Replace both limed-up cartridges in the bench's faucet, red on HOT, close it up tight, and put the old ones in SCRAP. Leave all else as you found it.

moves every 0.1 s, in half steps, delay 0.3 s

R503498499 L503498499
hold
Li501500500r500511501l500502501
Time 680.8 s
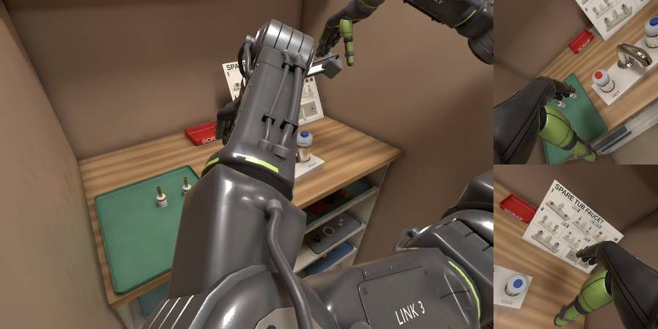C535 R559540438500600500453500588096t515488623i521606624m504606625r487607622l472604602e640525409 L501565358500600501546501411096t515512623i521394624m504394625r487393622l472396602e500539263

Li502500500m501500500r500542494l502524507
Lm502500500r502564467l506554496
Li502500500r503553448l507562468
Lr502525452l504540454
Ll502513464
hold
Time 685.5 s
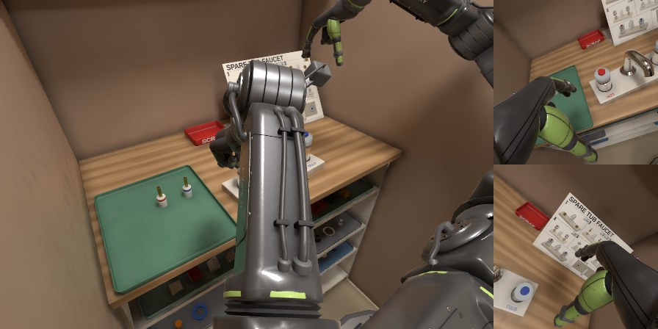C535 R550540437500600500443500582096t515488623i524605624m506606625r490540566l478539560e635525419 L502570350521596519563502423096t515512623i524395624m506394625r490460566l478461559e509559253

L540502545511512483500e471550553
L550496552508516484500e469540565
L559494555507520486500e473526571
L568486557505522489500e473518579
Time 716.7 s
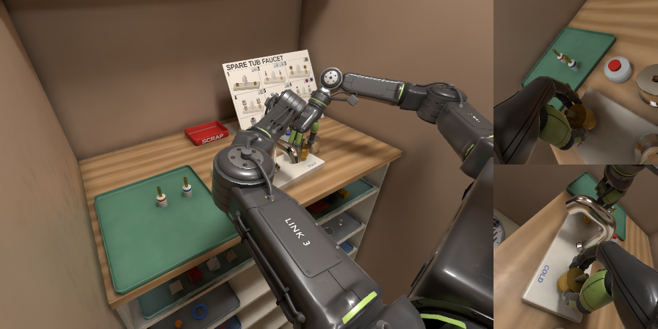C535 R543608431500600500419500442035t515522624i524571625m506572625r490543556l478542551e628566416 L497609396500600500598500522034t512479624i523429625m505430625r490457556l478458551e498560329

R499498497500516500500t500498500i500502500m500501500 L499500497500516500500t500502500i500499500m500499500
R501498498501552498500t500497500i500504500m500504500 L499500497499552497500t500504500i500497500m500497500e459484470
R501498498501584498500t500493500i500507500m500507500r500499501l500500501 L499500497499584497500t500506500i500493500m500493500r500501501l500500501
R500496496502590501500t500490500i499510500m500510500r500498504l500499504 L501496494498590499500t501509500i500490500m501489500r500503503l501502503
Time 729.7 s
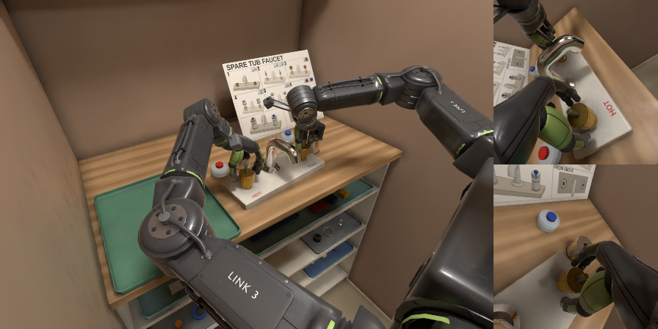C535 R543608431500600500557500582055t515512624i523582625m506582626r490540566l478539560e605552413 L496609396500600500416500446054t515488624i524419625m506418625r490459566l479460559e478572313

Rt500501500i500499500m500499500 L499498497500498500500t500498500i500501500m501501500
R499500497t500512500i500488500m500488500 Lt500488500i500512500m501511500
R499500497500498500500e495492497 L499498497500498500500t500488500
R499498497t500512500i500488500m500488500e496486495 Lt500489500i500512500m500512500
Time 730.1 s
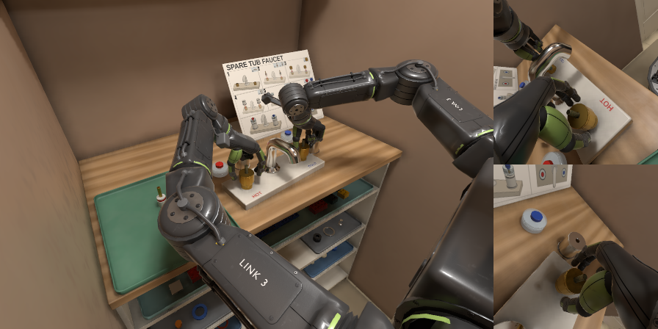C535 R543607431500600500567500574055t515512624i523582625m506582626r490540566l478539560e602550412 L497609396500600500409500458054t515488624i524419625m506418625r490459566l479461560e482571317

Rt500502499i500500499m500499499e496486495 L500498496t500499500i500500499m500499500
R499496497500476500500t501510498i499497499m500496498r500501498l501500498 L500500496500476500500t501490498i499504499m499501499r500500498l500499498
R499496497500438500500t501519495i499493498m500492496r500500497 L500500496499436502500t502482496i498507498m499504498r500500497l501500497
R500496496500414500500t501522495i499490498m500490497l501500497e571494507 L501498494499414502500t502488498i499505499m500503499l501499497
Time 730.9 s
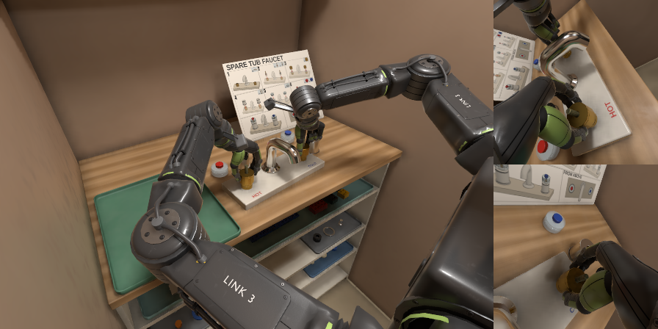C535 R543608431500600500532500595036t516521624i524572625m506572625r490540564l479539558e611547413 L496609396499600499433499425036t513478624i524426625m506428625r490459563l479461557e474572307

R502496496500416500500r500500497l500500498 L502498496500414500500t505481495i499510498l500500498
R500498496499414502500 L503498499500412500500t505478495i498514498m500510498r500499497l500499498
R502498496497410501500t500522494r500501498l500501498 L503498499501408503500l500499498
R501498498497412501500 L503498499501412503500r500499498l500499498
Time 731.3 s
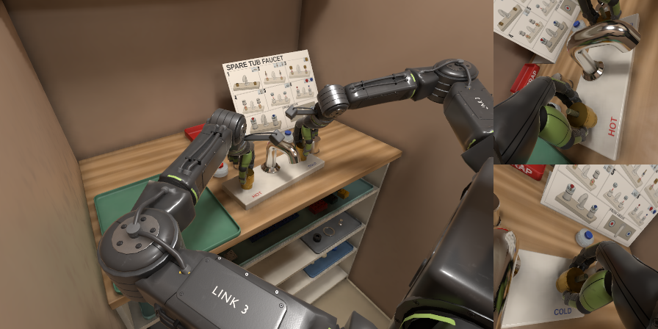C535 R543608431501600500469500595036t516522624i524571626m506572625r491540560l479539555e628551413 L497609396500600500492500400035t513478624i524427625m506428624r490460560l479460555e469566300

R501498498497418501500e522514496 L501498498499418502500
R502498496499422502500r499501499l500501499 L501498498499420502500
R502498496499422502500 L501498498499420502500t506477494i499512497m500508497r499499499l500499499
R501498498498422499500e478532511 L502498496499420502500
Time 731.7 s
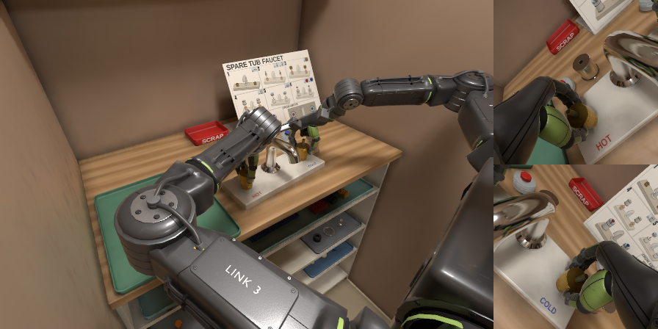C535 R543608431501600500416500555035t516522624i524571626m506572625r491541558l479540552e640557412 L497608396500600501555500416035t513479624i524428626m506429625r490459557l478459552e474561307

R499498497498420499500r500501499l500501499e462544517 L501498498497418501500
R501498498498410499500 L503498499498410499500
R502498496498406499500 L504498497499408502500
R500498496498440499500 L502500496499440502500
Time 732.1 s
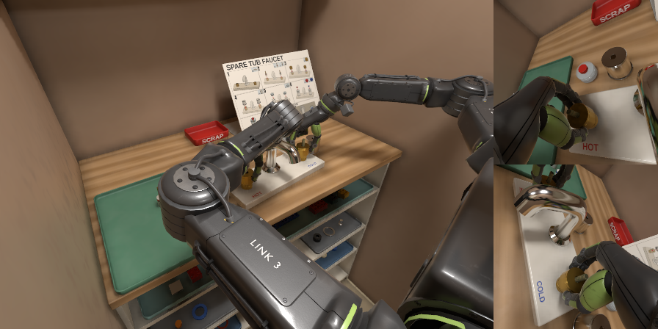C535 R543607431500600501400500499035t515522624i524571626m506572625r490541557l478541552e640561413 L497608395500600501593500462035t513479624i524428626m506430625r490458556l478458551e484560318

R500498496498478499500
L501498498498496499500
hold
Lt507477494r500499500
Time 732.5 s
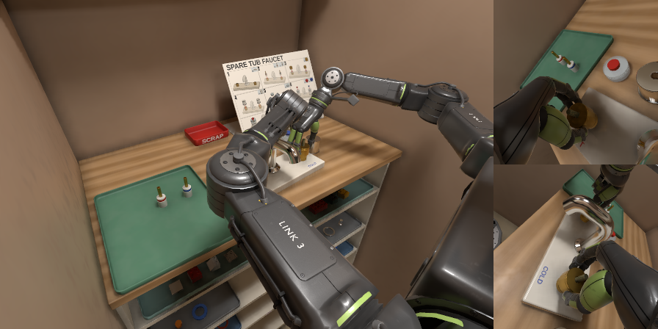C535 R543607431499600500418499443035t515522624i524571626m506572625r490542556l478542551e629566416 L497608395500600500598500520035t513479624i524428625m506429624r490458556l478458551e497562328

L499498497500500500500
hold
hold
hold
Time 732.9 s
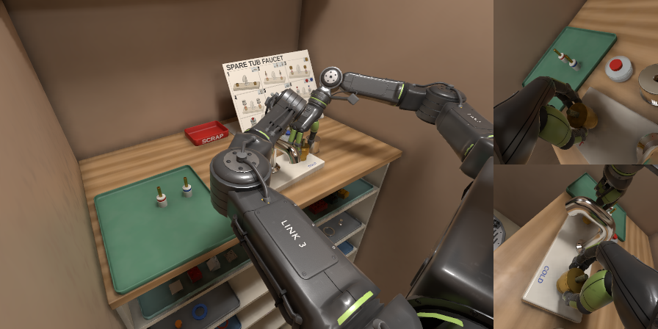C535 R543607431500600499419499442035t514521624i524571626m506572625r490542556l478542551e628567416 L497608395500600500598500522035t513479624i524428625m506429624r490458556l478458551e497562329

R499498497502502501500t502519496i498491498m500490498r500501500 Lt506480495i498511497m500507498
R499498497503510499500t501508499i499496499m500496499 L498498499500510500500t503492498i499505499m500503499e497488496
R499498497501546498500t500499500i500501500m500501500r500499500 L498498499500544500500t500501500i500499500m500499500e470474476
R498498499501582498500t500497500i500503500m500503500r500499500 L498498499500580500500t500503500i501497500m500497500
R501498498502590501500t500496500i500505500m500505500 L498498499500592500500t500504500i501495500m500495500
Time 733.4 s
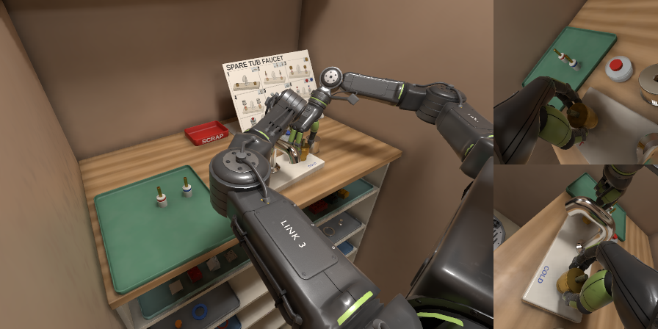C535 R543607431499600500418499442036t514521624i524571626m506572625r490542556l478542551e628567416 L497608395500600500598500522035t514479624i524428625m506429624r490457556l478458551e497562329

R499496497502588501500t501491500i500510500m500509500r500500503l500499503 L499498497500588500500t500508500i500491500m500490500r500502503l500502503
R499496497500584500500t501493500i500509500m500506500r500499503e525480490 L499498497500584500500i499493500r500503504l500501503
R499496497502582501500t501496500i500505500r500499507l501498506 L499498497500582500500t501504500i499496500m500495501r500502506l501502506
R499496497502582501500l500499504 L498496499500582500500l501501503
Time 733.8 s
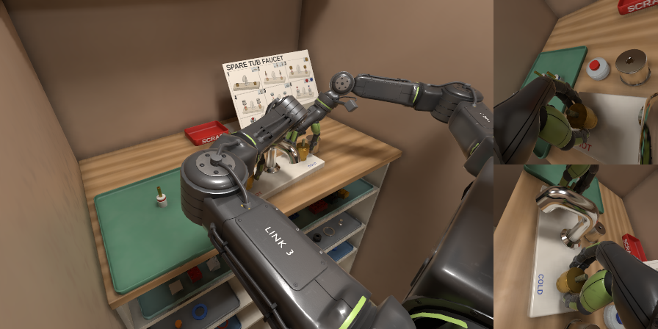C535 R543608431501600500401501488042t514518624i524574626m506575625r490542556l478542551e638565414 L497609396500600500596500472041t514482624i524425625m506426625r490457556l478458551e486558320

R499498497500586500500l500500503 L498496499499586497500r500500503
R499498497500592500500r500500502l500500502 L498498499499592497500r500500502l500500502e466518456
R498496499502594501500r500500502 L499498497501594498500r500500502
R498496499502590501500r500500502 L501496498501588498500r500500502
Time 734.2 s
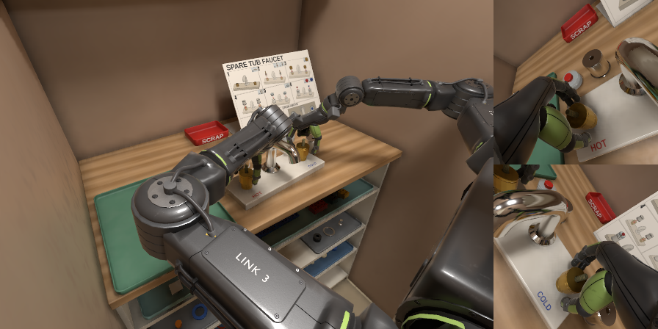C535 R543607431500600500413500549055t515512624i524582626m506581625r490541562l478540556e641561412 L497609396499600500561500421054t515488624i524419625m506419625r490460562l478460556e475560308

R501498498501586498500r500500502l500500501 L501498498501586498500r500500502l500500502
R501498498499584497500 L500496500501586498500r500500502
R499498497501586498500 L500496500501586498500
R500500496501586498500l501499501e412480496 L501496498501586498500l501501501e525518540
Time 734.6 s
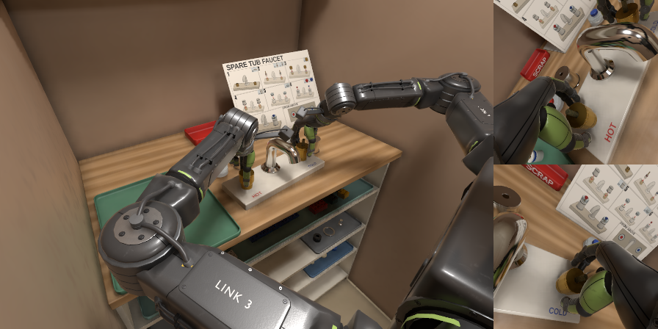C535 R543607431499600500464500593055t515512624i524582626m506581625r490541565l478540558e630558415 L497609396500600499497499400054t515488624i524419625m506419626r490460564l478460558e470565301

R500500496499588497500e415458486 L501498498501588498500
R502496496498590499500e417448478 L499496497503590499500
R501496498500564500500e445462481 L502498496503566499500
R501496498501526498500
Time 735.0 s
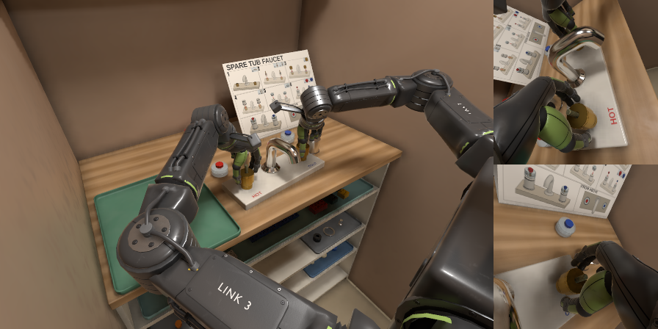C535 R543608431499600500527500596055t515512624i524582626m506581625r490540566l478540559e613555415 L497609396500600499438499422054t515488624i524419625m506419626r490460566l478460559e473571306

R502496496
L499498497499500502500
L499498497
hold
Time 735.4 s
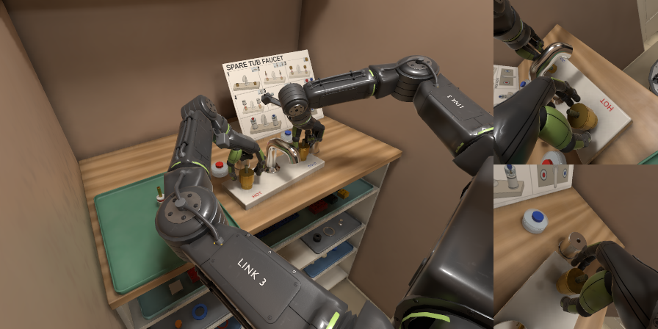C535 R543607431500600500567500574055t515512624i524582626m506581625r490540566l479539560e601547412 L497609397501600500410501457054t515488624i524419625m506419626r490460566l479461560e481571316

hold
hold
L502496496
hold
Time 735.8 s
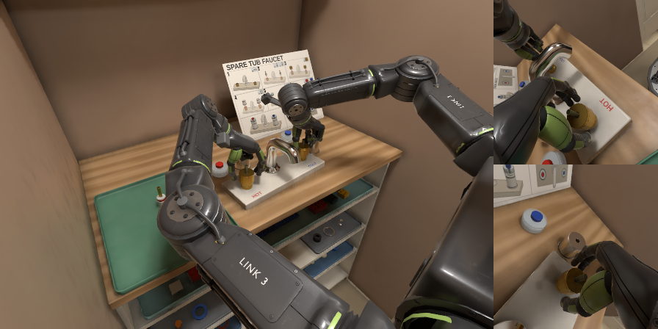C535 R543607431500600500567500574055t515512624i524582626m506581625r490540566l479539560e601547412 L497608396500600500410500457054t515488624i524419625m506419626r490460566l479461560e481571317

hold
R499498497500498500500t500503500i500498500m500498500 Lt500497500i500502500m500503500
Rt500512500i500488500m500488500e497490496 Lt500488500i500512500m500512500
Rt500512500 Lt500488500m500512500
R502496496500494500500t500511500i500488500m500489500e500486496 L499498497500494500500t500489500i500511500m500507500
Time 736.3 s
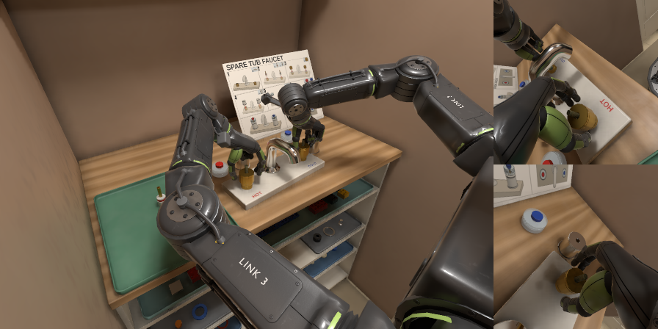C535 R543607431500600500567500574055t515512624i524582626m506581625r490540566l479539560e601547412 L497608396500600500410500457054t515488624i524419625m506419626r490460566l479461560e481571317

R501498498499462502500t500504499i499499499m500498499e527486500 L499500497500460500500t500501500i500501500m500501500
R499498497499426502500t501512497i499496498m500495497r500500497l500500498 L500500496499424502500t501492498i499504499m500504498r500500499l500500499e446494434
R500498496500412500500t501522494i499493497m500492496e575510511 L501498494500412500500t502483496i499508498m500508497r500500497l501500497
R500496496500414500500i499491498m500490497l501500497 L502498496502412501500t503477494i498512497m500511496e465466446
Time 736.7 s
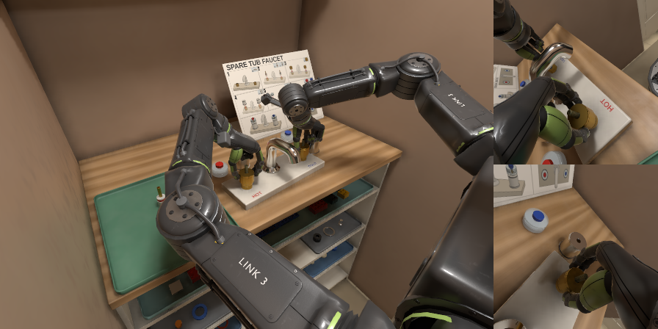C535 R543607431500600500565500576038t515520625i524572626m506573626r490540566l479539560e601545411 L497608397500600500410500456037t515481625i524428626m506428626r490460566l479461560e481571316

R501496498499416502500t500518496r500500497l501501497 L502498496502414501500t503479495r500500497
R501496498499416502500t500519495i499490498m500489497 L501498498502416501500t503477494i498512497m500512496r500500497l501500497
R501496498502420501500r500500497l500500498e572520499 L499498497500418500500t504478495e502466496
R501498498500418500500t501521495i499489498m500488497r500500497l500500498 L499498497500414500500r500500497e510480512
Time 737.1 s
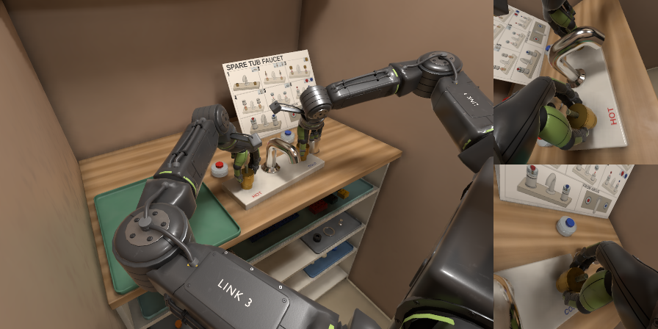C535 R543608431501600499510500599036t516522624i524572625m506573625r490540564l479539557e616546413 L497608396500600499452499412035t514479624i524428625m506429625r490460564l479461557e471567303

R499498497499414502500l500500498 L500498496500410500500r500500497l500500498
R499498497499410502500r500500497l500501498 L500498496502408501500
R502498496500414500500t500522494l500501498 L502498496502412501500
R502498496500420500500e517512497 L502498496500418500500r500499498l500499498
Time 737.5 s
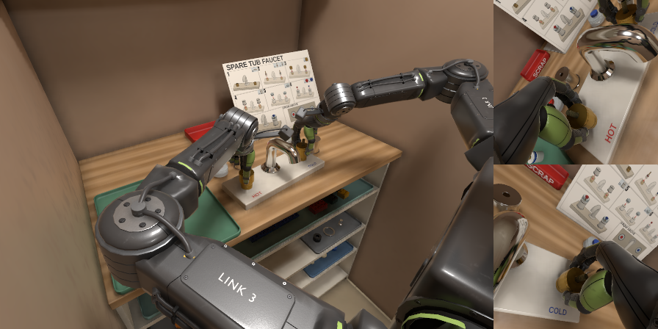C535 R543607431501600500449500586036t516522624i524572625m506572625r491540560l479540555e633551412 L497608396500600500513500401035t514479624i524429625m506429625r490460561l480461555e471559301

R499498497500422500500r499501499 L500498496497422501500
R499498497500422500500e491532509 L500498496497422501500
R501498498500420500500l500501499e478544513 L502498496499420502500
R501498498500414500500i499491498r500501499e460552518 L502498496499414502500t503477494r500499499l500499499
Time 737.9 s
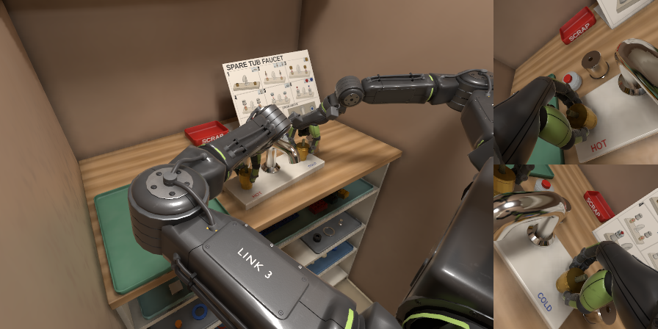C535 R543607431500600500408500538036t515521624i524571625m506572625r491540558l479541552e641556411 L497608396501600501571500429035t515479624i524429625m506429625r490460559l479461553e477555310

R501498498498402499500 L502498496500404500500
R501498498498414499500 L503498495500416500500
R500498496500454500500i498490498r500502499 L503498495499456502500r499499499l500499500
hold
